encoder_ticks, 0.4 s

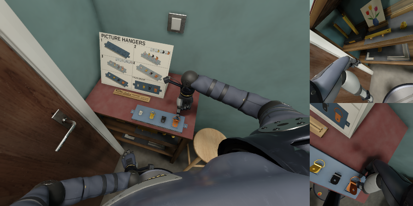R joints 20 51 -40 105 56 -92 78, 381 -264 902, -53 42 -74, 52 -52 -67, 4, tips 15 33 124, 15 60 126, 6 44 73, -10 41 64, -21 40 57. L joints 27 14 -114 72 -16 -64 122, 291 45 641, 0 0 -100, -100 0 0, 96, tips 15 12 123, 21 -106 124, 4 -106 125, -13 -107 122, -28 -104 102. Torso joints 839. Base. Head -21 57. Camera 115 -26 1536, 50 -20 -84, -37 -93 0
2281,2626,1597,3243,2688,997,2939,4,15,33,124,15,60,126,6,44,73,-10,41,64,-21,40,57,2357,2207,750,2865,1863,1320,3431,96,15,12,123,21,-106,124,4,-106,125,-13,-107,122,-28,-104,102,839,0,0,2048,1803,2702

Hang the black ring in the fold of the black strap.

2286,2625,1598,3234,2689,997,2932,4,15,33,124,15,62,126,6,44,74,-10,40,66,-21,39,59,2357,2207,750,2865,1863,1320,3431,96,15,12,123,21,-106,124,4,-106,125,-13,-107,122,-28,-104,102,839,0,0,2048,1804,2701
